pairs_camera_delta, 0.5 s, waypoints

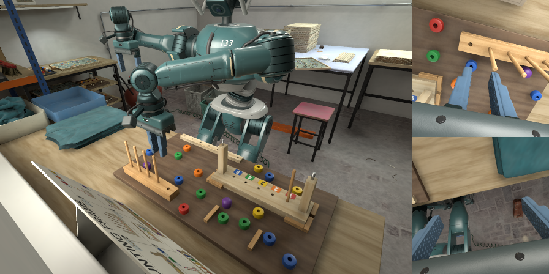R -323 -288 960, 3 85 52, -79 -30 53, 110. L -133 37 632, 4 85 53, -80 -29 53, 25. Base. Camera 530, -3 -85 -52

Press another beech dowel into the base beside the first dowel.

R: position x=+0 y=+0 z=+0 | L: position x=-21 y=+0 z=+4 rotation rx=-0.2 ry=-0.2 rz=+0.3 | base forward=+0 left=+0 turn_left=+0.0
